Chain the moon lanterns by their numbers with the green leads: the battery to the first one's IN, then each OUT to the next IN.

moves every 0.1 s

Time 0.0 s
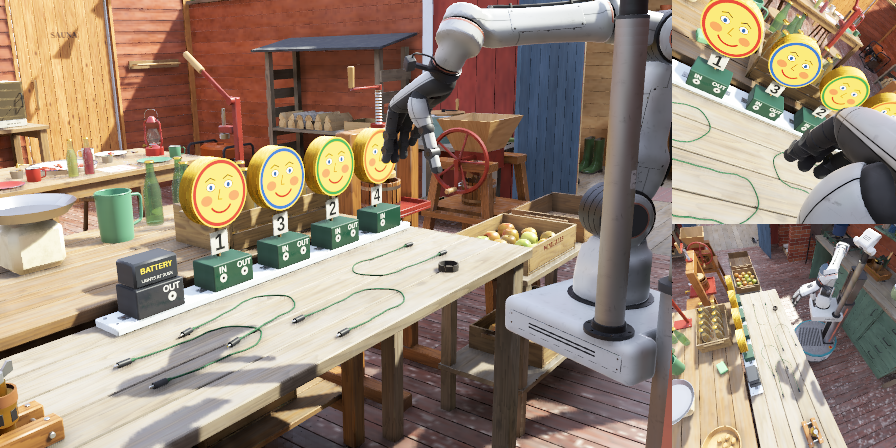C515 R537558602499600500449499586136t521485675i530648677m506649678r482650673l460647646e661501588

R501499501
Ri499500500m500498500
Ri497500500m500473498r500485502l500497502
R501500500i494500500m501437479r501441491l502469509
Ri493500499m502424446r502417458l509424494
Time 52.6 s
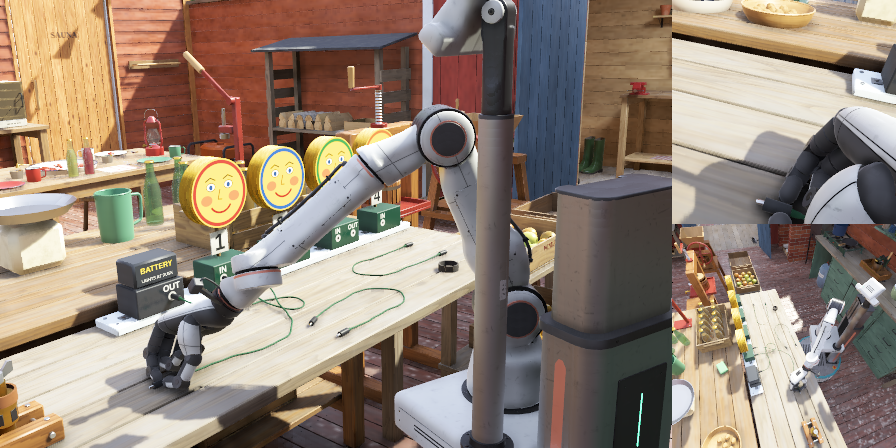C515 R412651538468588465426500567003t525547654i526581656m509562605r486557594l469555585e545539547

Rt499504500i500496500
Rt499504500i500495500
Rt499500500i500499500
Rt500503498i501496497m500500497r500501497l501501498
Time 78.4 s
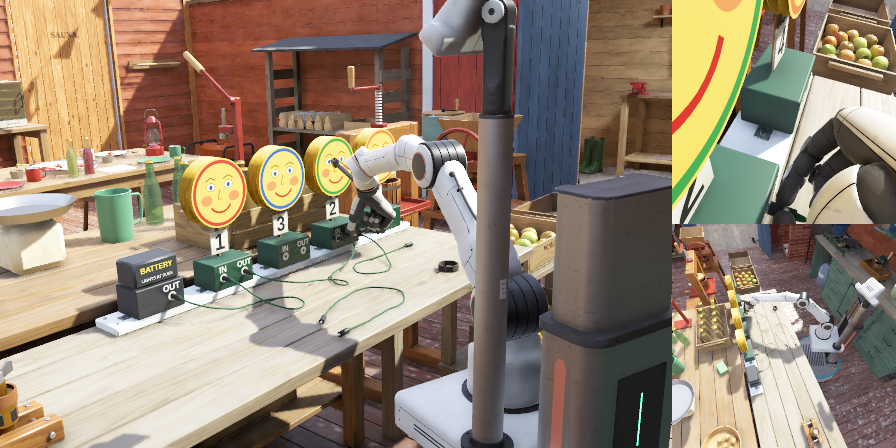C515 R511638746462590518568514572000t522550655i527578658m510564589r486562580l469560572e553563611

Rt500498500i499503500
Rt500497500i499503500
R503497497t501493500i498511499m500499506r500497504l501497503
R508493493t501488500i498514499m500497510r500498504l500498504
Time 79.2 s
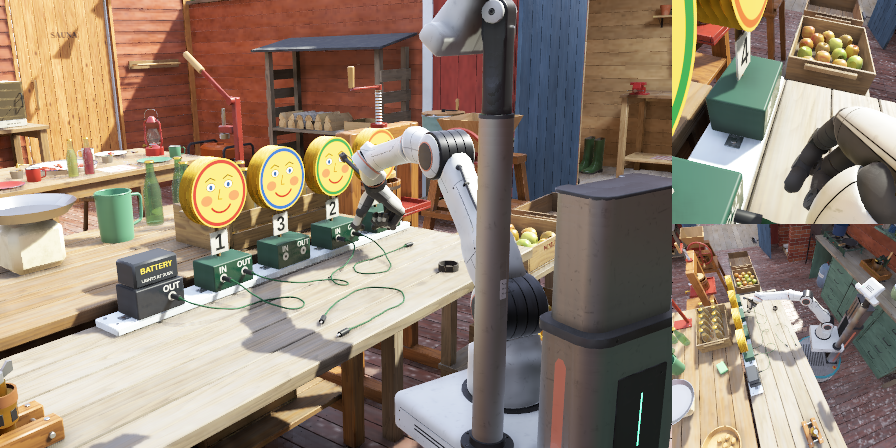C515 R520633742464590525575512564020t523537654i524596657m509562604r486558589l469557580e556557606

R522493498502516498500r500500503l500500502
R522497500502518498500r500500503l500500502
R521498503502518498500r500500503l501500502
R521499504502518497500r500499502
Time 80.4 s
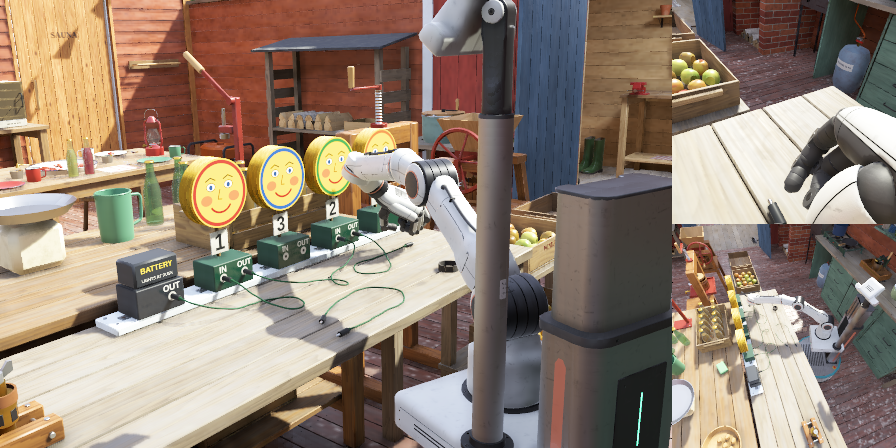C515 R547638749501589546600502494020t524537654i524596657m509562605r486557594l470555584e550575619

R507521501500510498500
R504520501500506498500
R502514500501503499500
R501507499
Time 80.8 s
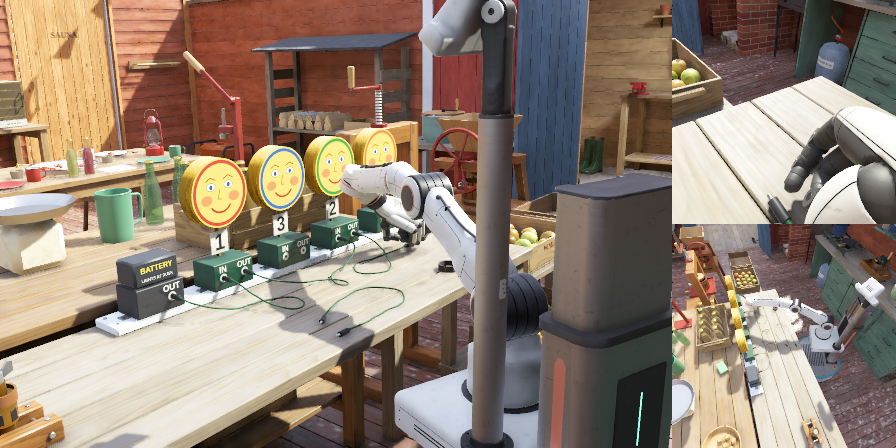C515 R549646749507588547599500485020t524537654i524596657m509562605r486557594l470555584e548583624

R500500499500501500500
R500499499
hold
hold
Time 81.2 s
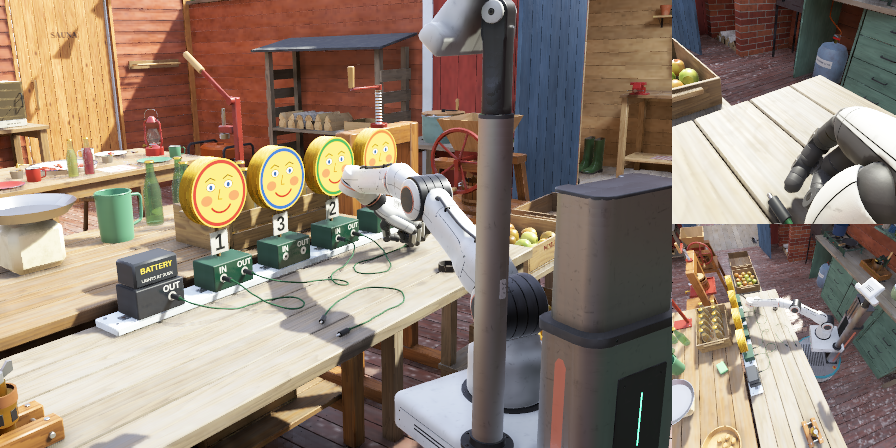C515 R549646749507588546599500485020t524537654i524596657m509562605r486557594l470555584e548584624

hold
R504501500500501500500
R507503502500502500500
R506506501500502500500
R502507500
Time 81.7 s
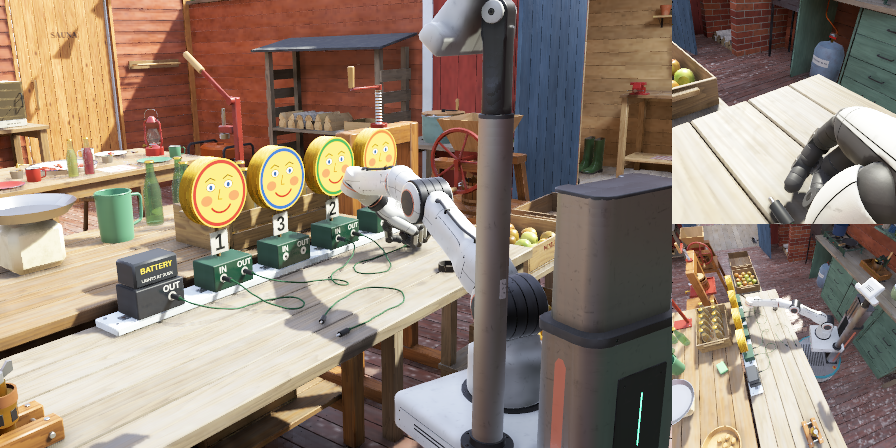C515 R551647750508588546599500483020t524537654i524596657m509562605r486557594l470555584e549587625

R500508499
R500507499
R500504499
hold
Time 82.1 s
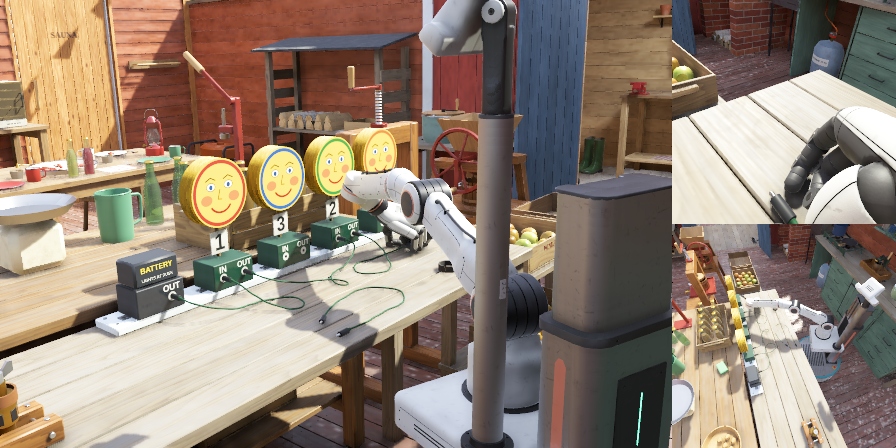C515 R551650750508588546598500483020t524538654i524596656m509562605r486557594l470555584e548587625

R500502499
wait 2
Rt501505500i501495500
R500503499
hold
Ri500496501
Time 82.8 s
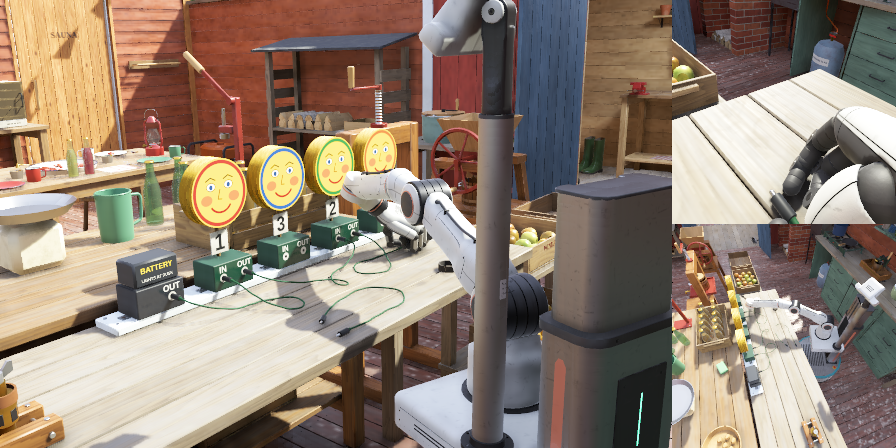C515 R551651750508588546598500483014t525541654i525591656m509562605r486557594l470555584e548587626

Ri500496501
Rt499502501i500496501
Rt499503500i500495500
Rt499504500i500495500
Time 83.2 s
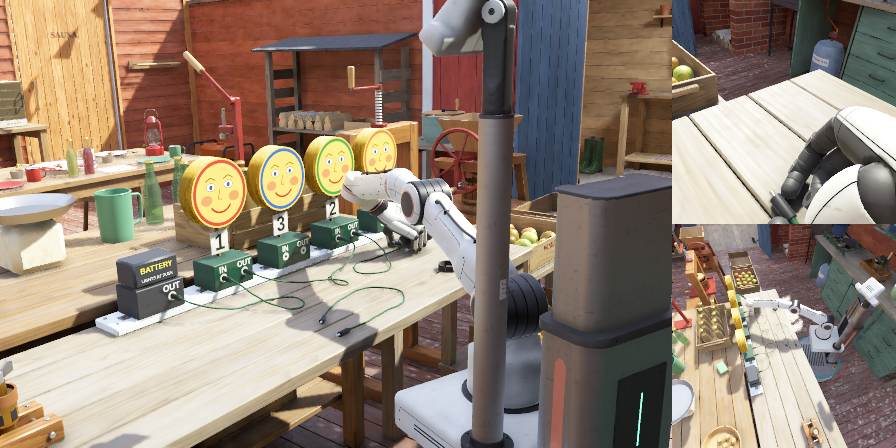C515 R551651750508588546598500483009t525543654i525586657m509562605r486557594l470555584e548587626

Rt499504500i500495500
Rt499504500i500495500
Ri500495500
Rt499504500i500495500
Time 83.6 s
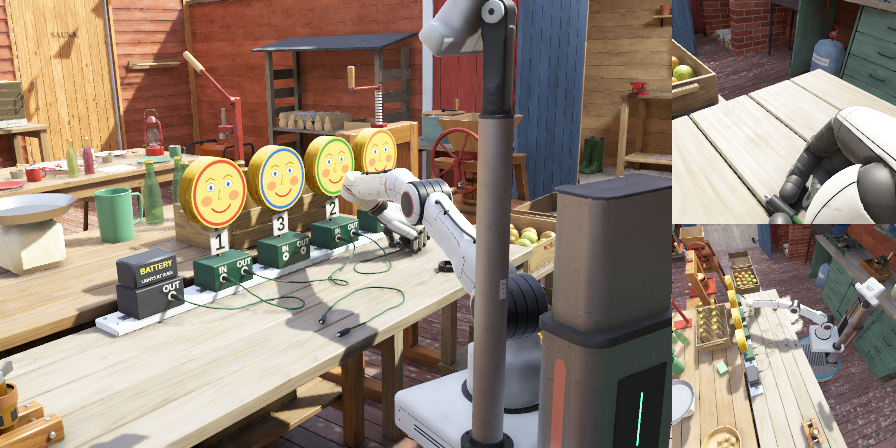C515 R551651750508588546598500483003t525547654i526581657m509562605r486557594l470555584e548587626

Rt499500500i500499500
Rt500504499i501497498m500500498r500500498l500500498
R501503499t500507497i501494496m500500495r500500496l501500496
Rt500508497i501492496r500500496
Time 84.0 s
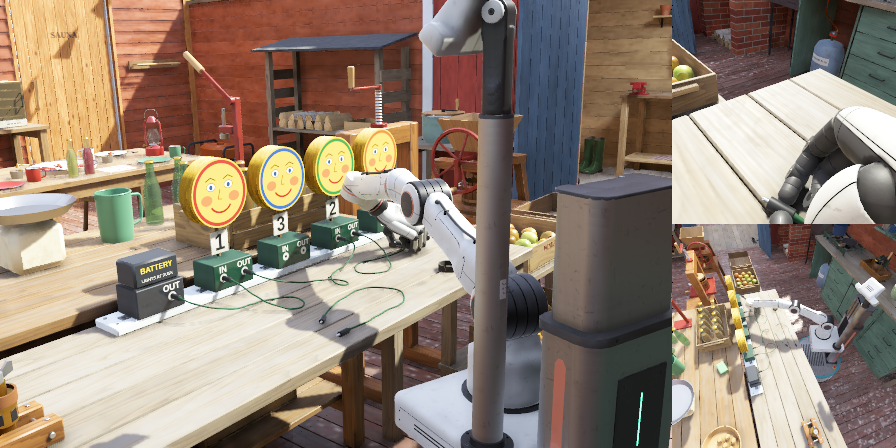C515 R551651750508588546598500483000t525549653i526578655m509562602r486557592l470556582e548588626

Rt500508498i501492497m500500495r500500496l501501496
Rm500500496r500500496l501501496
Rt500508498m500500496r500501496
Rm500500496r500501496l500501497
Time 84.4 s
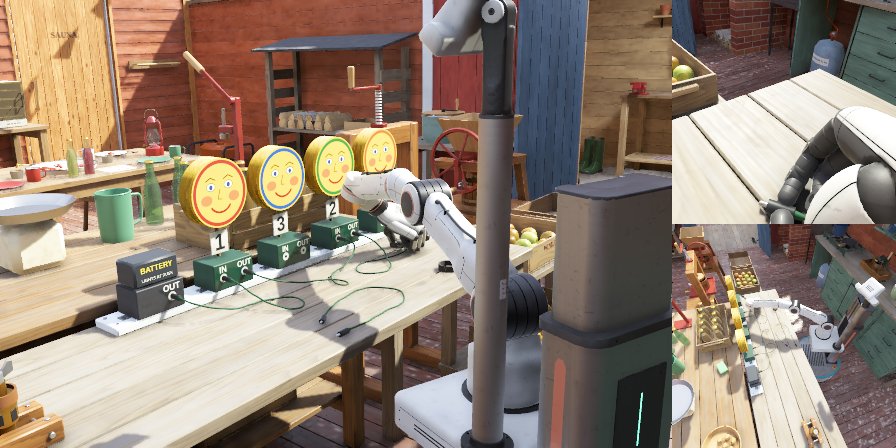C515 R551651750508588546598500483000t525550653i526577655m509562597r486557586l470557577e548588626

Rt501508497m500500496r500501496l500501497
R500501499m500500496r500501496l500501497
R500494498m500501496r499501497
R499486497r499502498l500501498
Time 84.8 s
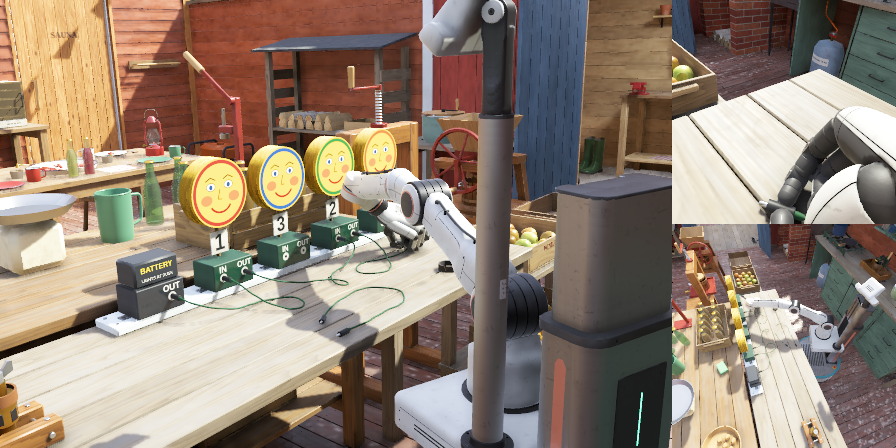C515 R551650750508588546598500482000t525551654i526577656m509562591r486558582l470558574e548587625

R496478495500498500500t501506498i501494497m500502498r499502498l500501499
R491474491500496500500t501503499i501497499m500501498l500501499
R485472485500493500500t500502499i500498499m500501499r500502498
R479472479500492500500t501503498i501497498r500502499
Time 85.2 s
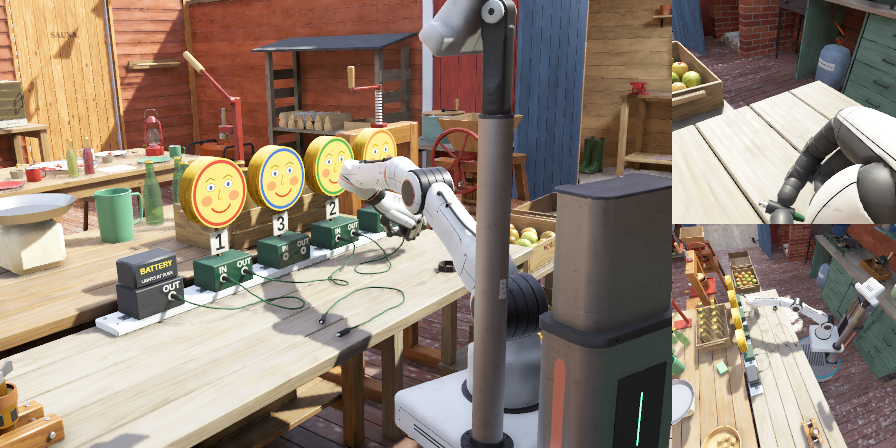C515 R547640746506588546599500489000t525550654i526578656m509564589r486560580l469559572e548578620

R473475473500490500500t501504498i501496497
R467479469500488500500t501506498i501495497
R465482466500487500500i501494497
R464486465499486500500t500508497i501493497
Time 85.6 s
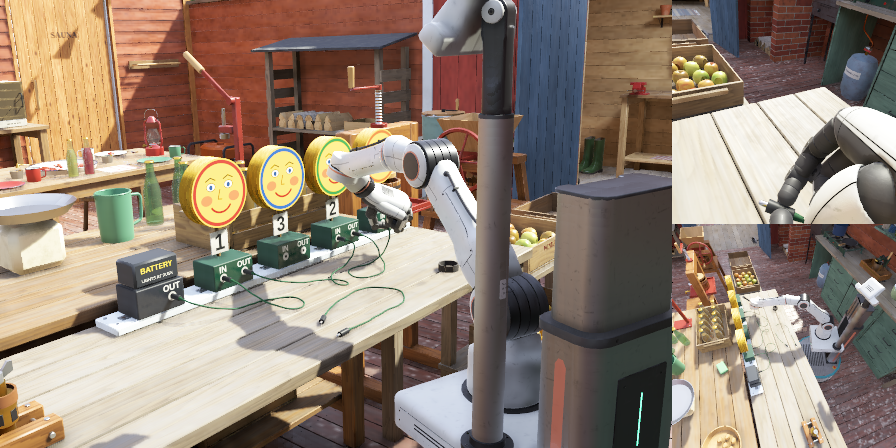C515 R533631734498588547600499506000t525551654i526578656m509564589r486561579l469559572e548560606

R464490465499486501500
R463493464499485501500t501509496i502491496
R463495464499485501500
R463497465499485500500t501510496i501490495
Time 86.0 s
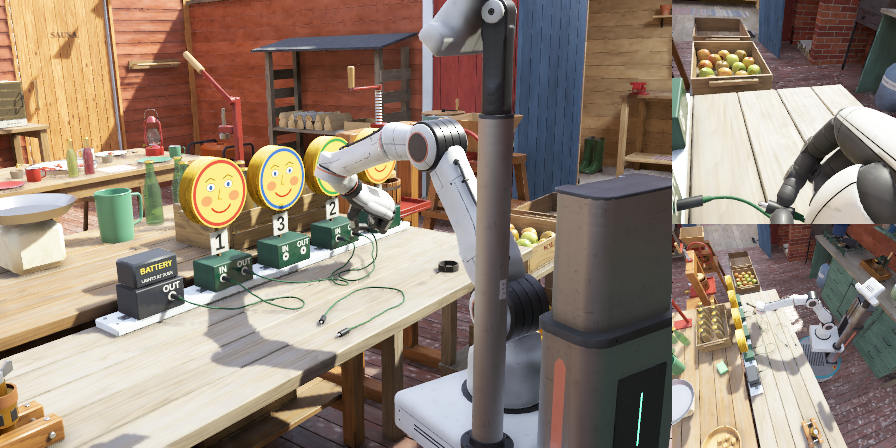C515 R519628720489588546597500525000t525551654i527577657m509564589r486561579l469559572e549549591

R463499465500485500500
R464501465500485501500
R464503465499485501500
R463505466499485501500
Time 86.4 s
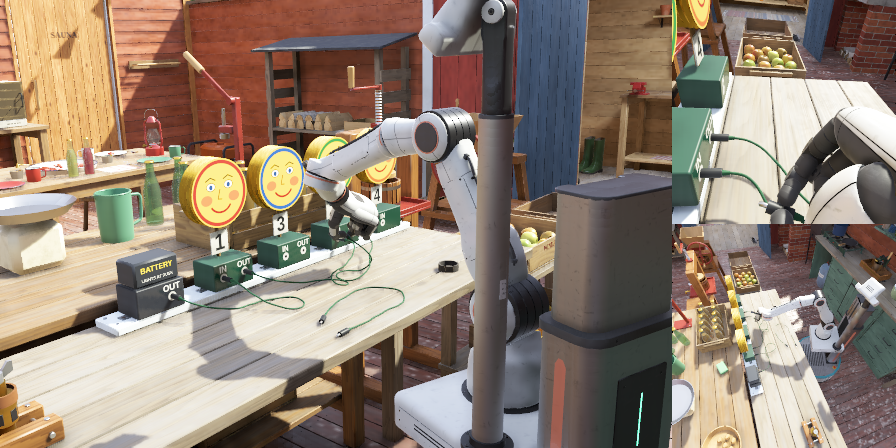C515 R501629702478588542588499548000t525551654i526577657m509564589r486561579l469559572e551543580

R463508467499485501500
R464510468499486500500
R466511473499488500500
R467511478499490501500
